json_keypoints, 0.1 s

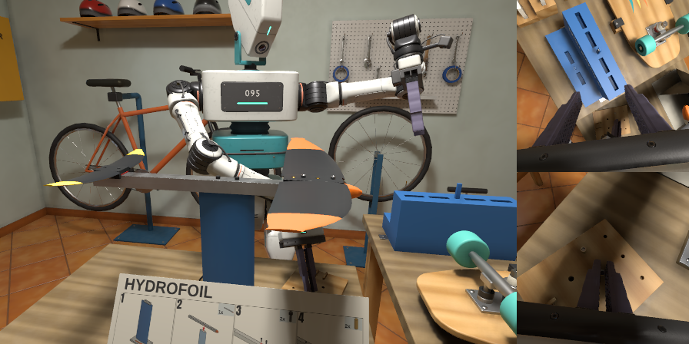R 456 139 35, 57 8 -82, 15 -99 0, 9. L 457 392 481, 34 7 -94, 79 -56 25, 72. Base. Camera 1201 -92 588, -96 10 -27, 10 99 1
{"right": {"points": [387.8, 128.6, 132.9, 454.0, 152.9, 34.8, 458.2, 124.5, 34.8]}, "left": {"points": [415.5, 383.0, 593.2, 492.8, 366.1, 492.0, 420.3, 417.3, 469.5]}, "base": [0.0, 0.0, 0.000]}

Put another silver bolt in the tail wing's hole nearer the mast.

{"right": {"points": [387.8, 128.6, 146.0, 454.7, 148.6, 47.8, 457.6, 128.8, 47.8]}}
